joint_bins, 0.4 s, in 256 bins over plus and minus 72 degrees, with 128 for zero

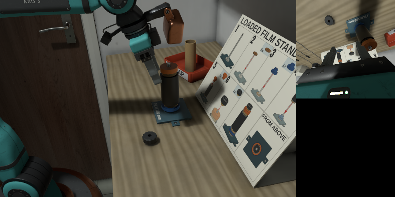R joints 17 -18 108 2 72 -7, 523 -129 1044, 30 -5 -95, 18 98 0, 63. Camera 383 -800 1391, 14 84 -53, 97 -21 -8

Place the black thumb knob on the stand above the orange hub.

136 133 137 125 132 134 145
